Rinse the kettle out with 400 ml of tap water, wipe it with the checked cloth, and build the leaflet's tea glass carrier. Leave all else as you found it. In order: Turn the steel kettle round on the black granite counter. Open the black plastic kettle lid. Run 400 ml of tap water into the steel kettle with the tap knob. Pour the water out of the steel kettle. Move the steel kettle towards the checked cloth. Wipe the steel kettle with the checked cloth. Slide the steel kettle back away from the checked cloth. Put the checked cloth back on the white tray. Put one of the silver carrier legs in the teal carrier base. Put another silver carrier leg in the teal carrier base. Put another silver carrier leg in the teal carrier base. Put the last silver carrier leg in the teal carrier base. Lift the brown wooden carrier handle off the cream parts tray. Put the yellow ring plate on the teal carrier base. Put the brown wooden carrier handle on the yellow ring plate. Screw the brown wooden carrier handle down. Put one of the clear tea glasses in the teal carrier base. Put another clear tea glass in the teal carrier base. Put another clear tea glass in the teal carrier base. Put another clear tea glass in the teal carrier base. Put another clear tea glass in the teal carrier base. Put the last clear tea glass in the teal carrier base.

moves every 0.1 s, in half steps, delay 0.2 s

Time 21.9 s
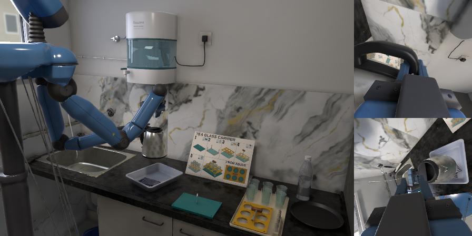C513 R465588647484567573554567450034e428604571 L452615674568500573497400503023e332627623

B480537561
B483531552
B486524541
B492515526
B497507512
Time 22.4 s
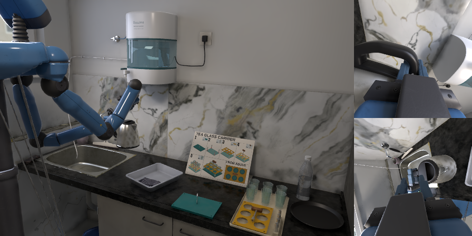C513 R418587687469568566565566463034e403604603 L400615710550500587496400503023e298627631

B499508512
B499518525
B498530540
B496539553
B494545561
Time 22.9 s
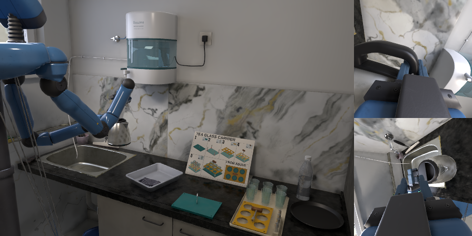C513 R405588697462567564567567469034e393604613 L384615718542500591496400502023e286627633

B493548564
B493546562
B494539555
B496530544
B498520529
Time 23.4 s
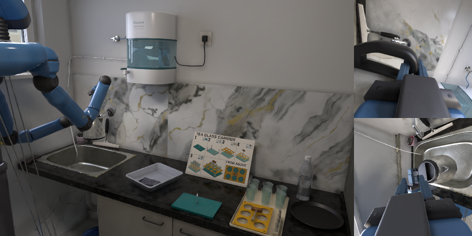C513 R349588730450568553573566485034e361604644 L324616746520500598495400501023e252627639

B499509513
hold
hold
hold
hold
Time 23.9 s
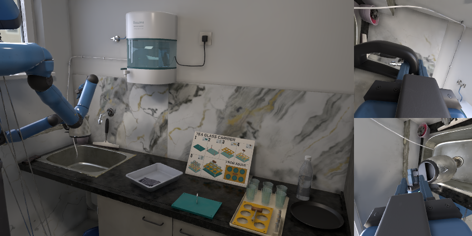C513 R327587738445568548574566492034e346604654 L301615751511500599495400501023e238627638

hold
hold
hold
hold
hold
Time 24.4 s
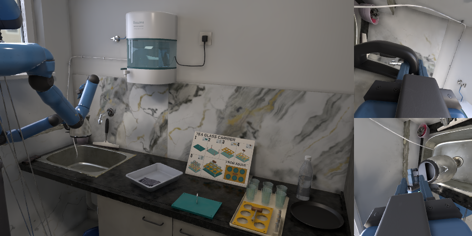C513 R328587737444568549574567492034e346604654 L302615751511500599495400501023e238627638

hold
R499502498 L499500498
R496512498e500514500 L499510498e500514500
R497522497e500526500 L497520497e500526500
R499530498e501534502 L499528498e500534500
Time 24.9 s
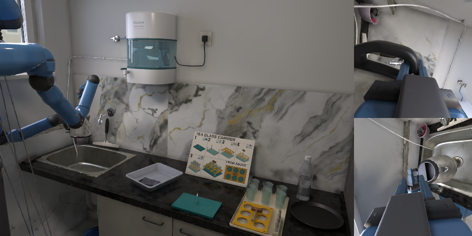C513 R329588737444567549574567492034e346604654 L302615751511500599495400501023e238627638

R502536499e500538500 L500536500e500538500
R502546499e500544497 L500544500e500540500
R502548499e499544496 L500546497e499540498
R499544498e499542496 L500542497e499540498
R497540497e499540498 L499538498e500540500
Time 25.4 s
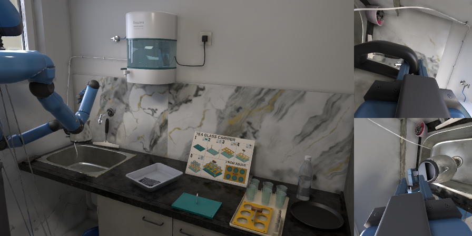C513 R328598737444567549574567492034e346614653 L302625751511500599495400501023e238637638

R497536497e500540500 L499534498e500540500
R499536498e501538502 L499534498e500540500
R500538500e500540500 L500536497e500540500
R502538499e500540500 L499536498e500540500
R500538497e500540500 L499536498e500540500
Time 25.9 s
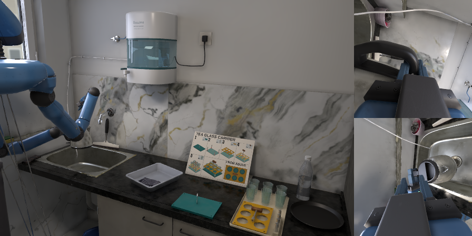C513 R328611737444567549574567492034e346628653 L302638751511500599495400501023e238650638

R499536498e500540500 L499536498e500540500
R499538498e500540500 L500536497e500540500
R499540498e500540500 L502538499e500540500
R500538497e500540500 L500536500e501540502
R500538497e500540500 L499534498e500540500
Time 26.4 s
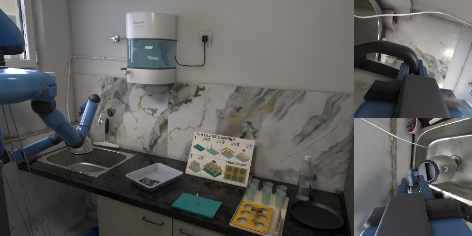C513 R328621737444567549574567492034e346636653 L302648751511500599495400501023e238659638

R499536498e500540500 L499534498e500540500
R499538498e500540500 L499538498e500540500
R499540498e500540500 L499536498e500540500
R500538497e500540500 L500536497e500540500
R500538497e500540500 L502536499e500540500
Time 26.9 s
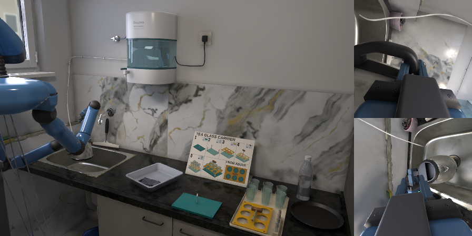C513 R328633737444567549574567492034e346650653 L302661751511500599495400501023e238673638

R500538500e500540500 L500536500e500540500
R500534500e500538503 L499532498e500540500
R499526498e501534507 L499524498e501540502
R499516498e501524504 L499514498e501528502
hold
